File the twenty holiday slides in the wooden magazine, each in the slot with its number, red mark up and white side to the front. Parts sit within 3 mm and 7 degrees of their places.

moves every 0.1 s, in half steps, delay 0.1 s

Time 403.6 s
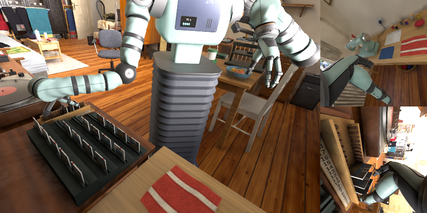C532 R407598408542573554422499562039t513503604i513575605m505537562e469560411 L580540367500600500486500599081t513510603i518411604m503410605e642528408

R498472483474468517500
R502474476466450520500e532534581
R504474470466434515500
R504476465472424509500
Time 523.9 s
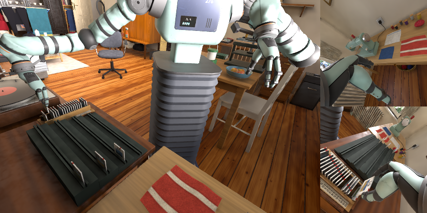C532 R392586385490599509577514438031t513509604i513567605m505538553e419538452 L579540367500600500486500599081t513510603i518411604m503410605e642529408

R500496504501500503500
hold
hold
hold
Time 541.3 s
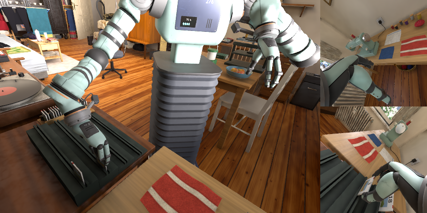C532 R466594329500600500578500437031t512509604i512568606m505537562e440550414 L580540367500600500486500599081t513510603i518411604m503410605e642528408

Rt501509499
Rm500500497
R499490502m500500497
R501480503i500491499
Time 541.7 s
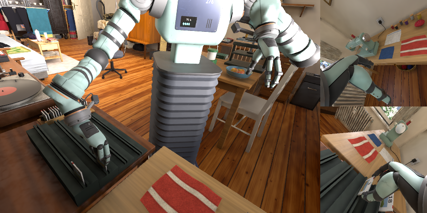C532 R466594329500600500578500437030t513509604i513567605m506537558e440550414 L580540367500600500486500599081t513510603i518411604m503410605e642528408

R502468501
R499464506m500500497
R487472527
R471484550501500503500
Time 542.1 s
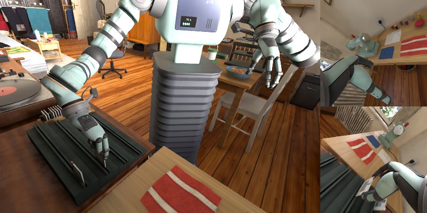C532 R464588331500600500578500437030t513509604i512567605m506537555e436548416 L580540367500600500486500599081t513510603i518411604m503410605e642528408

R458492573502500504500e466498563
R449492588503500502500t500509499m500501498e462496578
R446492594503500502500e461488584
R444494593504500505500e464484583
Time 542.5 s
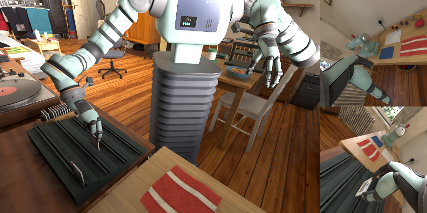C532 R455587346498600502578503437025t513513604i512563605m506537553e430548428 L580540367500600500486500599081t513510603i518411604m503410605e642528408

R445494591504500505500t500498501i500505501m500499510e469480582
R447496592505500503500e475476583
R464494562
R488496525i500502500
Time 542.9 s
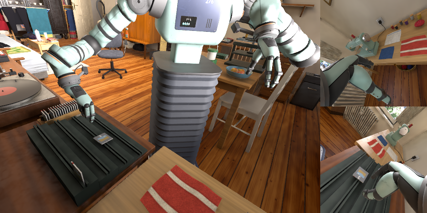C532 R443586366495600504577506437024t513514605i513564605m506536561e423543447 L580540367500600500486500599081t513510603i518411604m503410605e642528408

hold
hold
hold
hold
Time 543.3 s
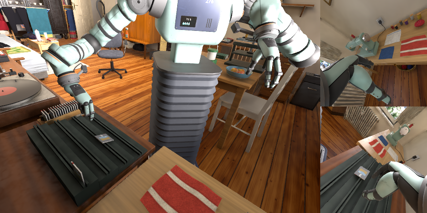C532 R442586367495600505577507437025t513513605i513565605m506536563e422542450 L580540367500600500486500599081t513510603i518411604m503410605e641529408

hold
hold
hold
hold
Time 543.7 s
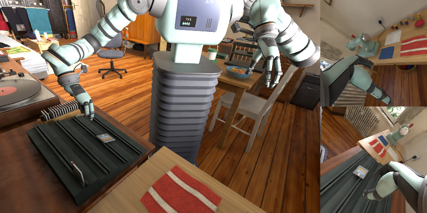C532 R442586367495600505577507437025t513513605i513565605m506536563e422542450 L580540367500600500486500599081t513510603i518411604m503410605e642528408

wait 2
Rt500498500i500504501
Rt500491501i500508501
Rt500483500i500518500
Rt500481499i500518499
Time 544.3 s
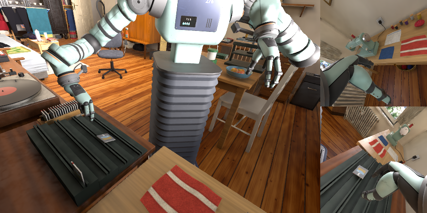C532 R442586367495600505577507437033t513508605i513571606m506536563e422542450 L580540367500600500486500599081t513510603i518411604m503410605e642528408

hold
Rt500491498i500507498
hold
hold
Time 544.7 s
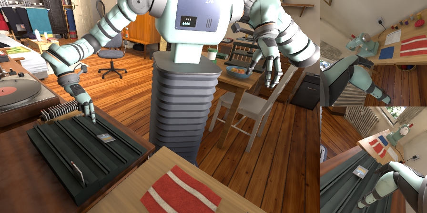C532 R442586367495600505577507437057t513492604i513586605m506536563e422542450 L580540367500600500486500599081t513510603i518411604m503410605e642528408

hold
R518502501490498506500t500502501i500497501
R538510499480498511500t500507501i500492500
R558516496471496518500t500510497i500488495
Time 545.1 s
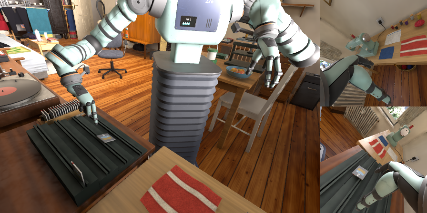C532 R445587366492600499578506437058t513491604i513587604m506536563e423544451 L580540367500600500486500599081t513510603i518411604m503410605e642528408

R571522492465496521500t500511494i500488491
R564532493466496520500i500496494e580556534
R549540496473496515500i500498495
R527546497486498508500t497499492
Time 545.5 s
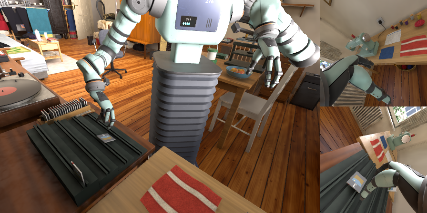C532 R459595364478594474579501439035t514508605i513575598m506537563e440556459 L580540367500600500486500599081t513510603i518411604m503410605e642528408

R509546501
R501532503t499498492i500499499
R501518503498500499500t499498503i500496499m500500498
R501506503t500497501i500501500m499500500
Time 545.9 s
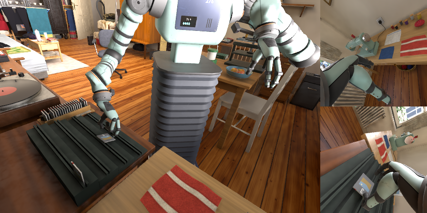C532 R460603363477593472579501439036t513506597i513573596m506537563e444558460 L580540367500600500486500599081t513510603i518411604m503410605e641529408

Rt500499498i500501500
Rm500500501
hold
Rt500500498
hold
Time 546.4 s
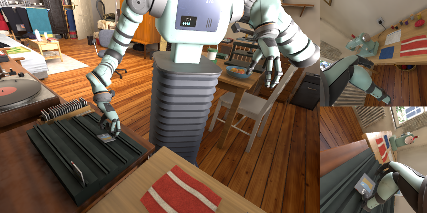C532 R460603364477593472579501439037t513505596i513573596m505537563e444558460 L580540367500600500486500599081t513510603i518411604m503410605e641529408

hold
R497512498
R492526493
R494522494
R498512496
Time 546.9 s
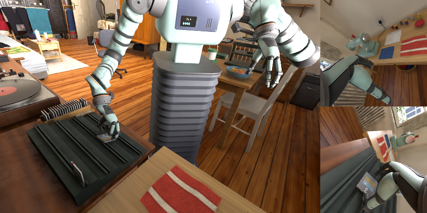C532 R459606363477593472579501439037t513505595i513573596m505537563e444559459 L580540367500600500486500599081t513510603i518411604m503410605e641529408

R498504499
hold
hold
hold
R501498503
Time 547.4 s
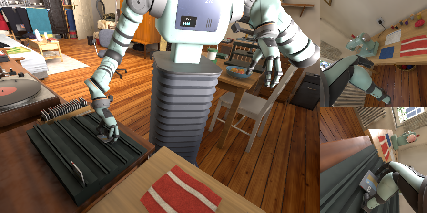C532 R459609362477593471579501439037t513505595i513573596m505537563e444559459 L580540367500600500486500599081t513510603i518411604m503410605e641529408

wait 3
R500498500t500505496i500495496
R500500500e510506499
R500500500i500495496e510506499
R500500500t500505498i500496499e503502499
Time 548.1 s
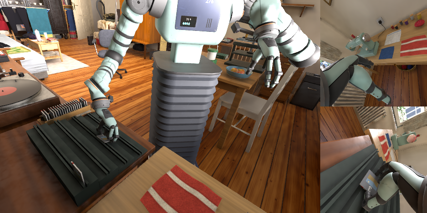C532 R458609362477593471579501439031t513509591i513569592m505537563e446560458 L580540367500600500486500599081t513510603i518411604m503410605e642529408

Rt500502500i501498500m500500499
R501498503t500505500i501496500m500500497
Rt500507500i501493499
Rm500500497
Rt501509498i501491498m500500497
Rt500506499i500495499
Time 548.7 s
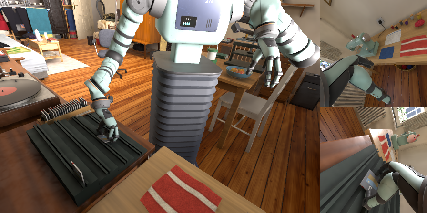C532 R458609362477593471579501439028t513511591i513567592m505537560e446560458 L580540367500600500486500599081t513510603i518411604m503410605e641529408

Rt500505499m500500497
R499498502
R501496503
R501492503t501506499i501493499
